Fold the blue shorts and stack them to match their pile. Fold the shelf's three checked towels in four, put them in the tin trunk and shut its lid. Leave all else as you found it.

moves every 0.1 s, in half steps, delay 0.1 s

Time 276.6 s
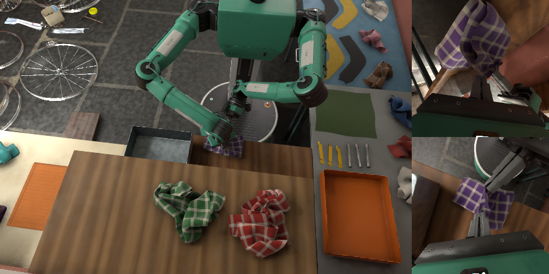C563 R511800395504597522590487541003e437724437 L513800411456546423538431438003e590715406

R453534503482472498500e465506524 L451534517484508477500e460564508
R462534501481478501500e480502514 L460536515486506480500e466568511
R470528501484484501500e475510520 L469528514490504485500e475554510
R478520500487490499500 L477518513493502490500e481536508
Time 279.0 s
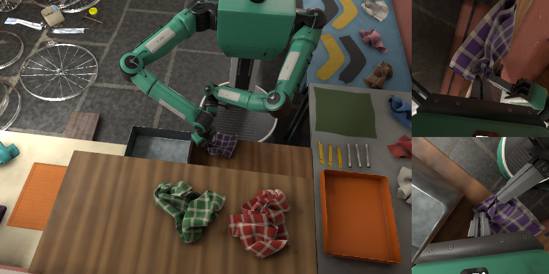C563 R492815402501600501577498564003e420728450 L498816416486541410514411457003e571751416

hold
hold
hold
hold
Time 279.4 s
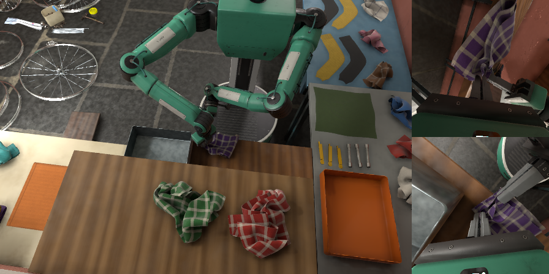C563 R492815402501600501577498564003e420728450 L498816416486541410514411457003e571751416

hold
hold
hold
hold
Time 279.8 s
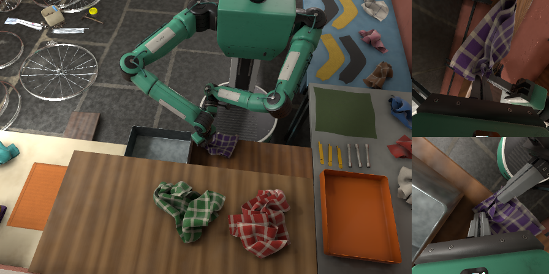C563 R492815402501600501577498564003e420728450 L498816416486541410514411457003e571751416

R502500499498500501519
hold
hold
R502498503
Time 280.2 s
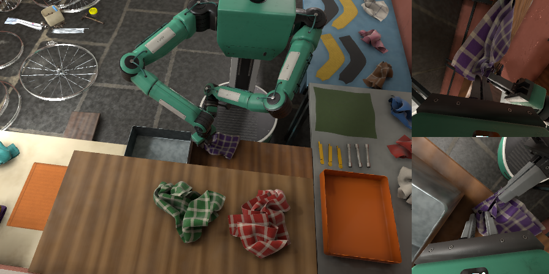C563 R492815402501600501577499564022e420728450 L498816416487541410514411457003e571751416

R502492503
R503480501
R505466497
R508452494500504500503
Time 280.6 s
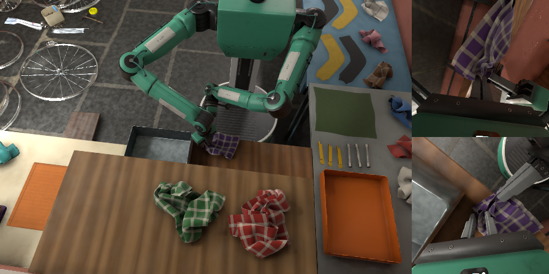C563 R493813402501600501577499564022e420728450 L498816416487541410514411457003e571751416

R517448493500510500514
R532452490500518500500
R545458488501526502513
R549460486501528502500
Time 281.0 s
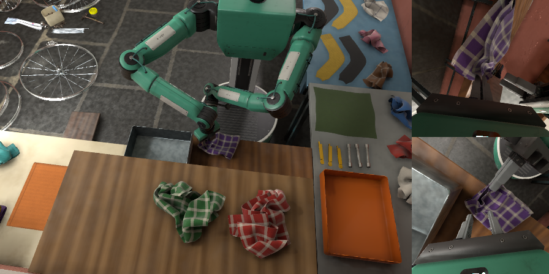C563 R497803400501600501582499557046e421723449 L498816416487541410515411457003e571751416

R549462486500528500511
R548464489498528501500
R550474492498528501500e537486472
R555494496500526500500e545492470
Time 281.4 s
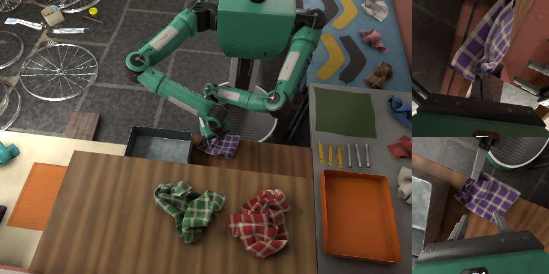C563 R507795396500600500593500538060e429720443 L498816416487541410515411457003e571751416

R558508499500524500500e545508470
R552512501500522500500e536514475
R542508501500518500500e534506479
R531508503500512500500
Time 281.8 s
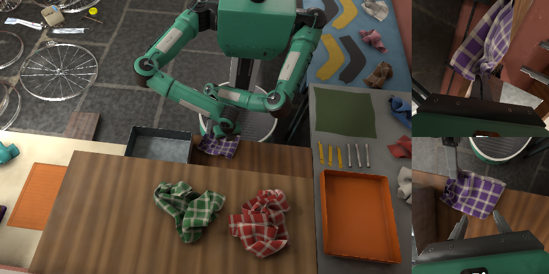C563 R518797396500600501598500521060e437720437 L498816416487541410515411457003e571751416

R522502500500508500500
R510498500 L502496499
hold
hold
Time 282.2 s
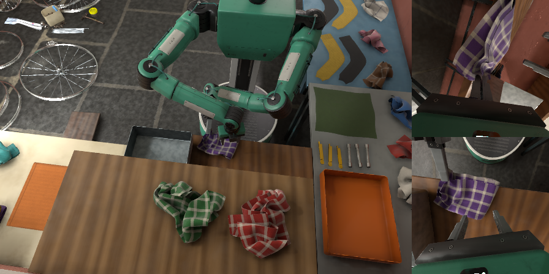C563 R521798396500600501599500516060e441720435 L498816416487541410515411457003e571752416

hold
hold
hold
R506500501
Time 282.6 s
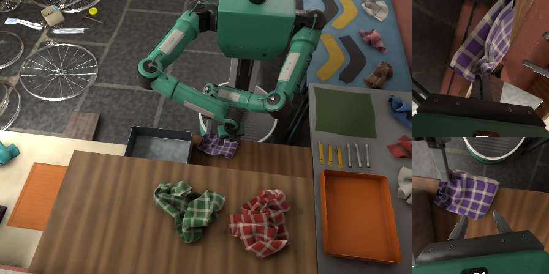C563 R521798396500600501599500516060e441721435 L498816416487541410515411457003e571752416

hold
hold
hold
hold
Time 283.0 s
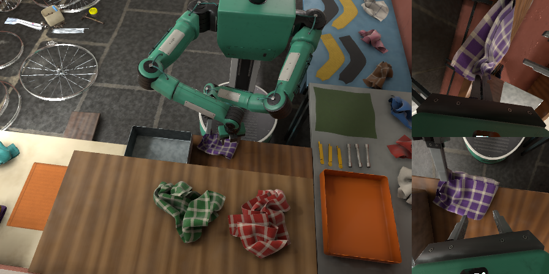C563 R522798395500600501599500516060e441721434 L498816416487541410515411457003e571752416

hold
hold
R504502502498506501500
R505506504498514501500
